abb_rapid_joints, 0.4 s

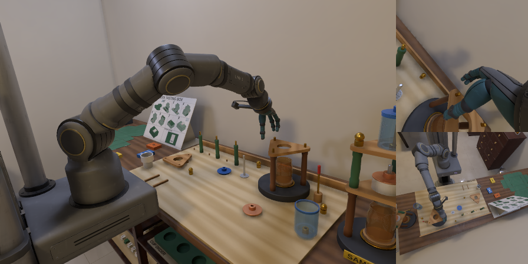R joints 53 54 57 79 -53 30 7, 637 -129 207, 7 -4 -100, 99 9 7, 74, tips 13 -4 105, 17 83 105, 3 82 105. Torso joints 568. Base. Camera -94 -618 492, 60 74 -30, 76 -65 -8
MoveAbsJ [52.7,54.3,56.7,79.0,-53.0,30.4,6.5], vmax, fine, tool0;
g_MoveTo 74.2;
Set_thumb [12.5,-4.3,104.7];
Set_index [17.5,82.6,105.5];
Set_middle [3.4,82.5,105.3];
Set_torso [568.3];
Set_base [0.0,0.0,0.0];

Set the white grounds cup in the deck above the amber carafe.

MoveAbsJ [44.1,39.8,50.3,98.7,-58.4,21.2,29.1], vmax, fine, tool0;
g_MoveTo 75.2;
Set_thumb [12.6,-4.6,104.7];
Set_index [17.4,83.1,105.4];
Set_middle [3.5,83.2,105.3];
Set_base [0.0,0.1,0.0];
